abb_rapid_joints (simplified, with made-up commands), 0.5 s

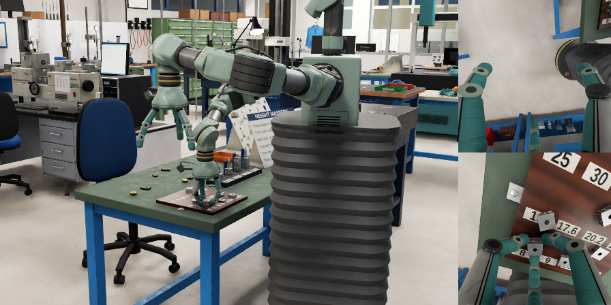R joints 78 5 -110 90 -126 82 5, 432 41 16, 0 0 -100, -48 -88 0, 25, tips 0 -19 146, 18 10 146, -18 10 147. L joints 115 71 -103 106 -121 121 -96, 424 420 304, 0 0 -100, 0 -100 0, 142, tips 0 82 147, 71 -41 147, -71 -41 147. Torso joints 432. Base. Camera -39 1744 582, 22 -95 -22, -97 -22 1
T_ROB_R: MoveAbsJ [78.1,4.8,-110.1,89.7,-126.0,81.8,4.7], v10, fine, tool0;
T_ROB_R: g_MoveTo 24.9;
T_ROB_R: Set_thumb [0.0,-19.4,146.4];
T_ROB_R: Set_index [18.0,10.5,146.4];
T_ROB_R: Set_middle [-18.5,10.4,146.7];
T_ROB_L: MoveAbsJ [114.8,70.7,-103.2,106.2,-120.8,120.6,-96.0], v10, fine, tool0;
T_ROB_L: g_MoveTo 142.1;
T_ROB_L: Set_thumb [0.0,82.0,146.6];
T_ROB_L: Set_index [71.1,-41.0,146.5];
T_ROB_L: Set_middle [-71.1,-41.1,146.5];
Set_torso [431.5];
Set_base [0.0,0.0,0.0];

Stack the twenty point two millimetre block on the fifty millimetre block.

T_ROB_R: MoveAbsJ [83.5,11.9,-108.7,100.0,-124.6,84.6,6.8], v100, fine, tool0;
T_ROB_R: g_MoveTo 10.4;
T_ROB_R: Set_thumb [0.0,-12.1,142.8];
T_ROB_R: Set_index [8.7,4.6,141.8];
T_ROB_R: Set_middle [-8.3,5.2,142.0];
T_ROB_L: MoveAbsJ [114.8,70.6,-103.2,106.2,-120.8,120.6,-95.9], v10, fine, tool0;
Set_base [-0.2,-0.1,0.0];
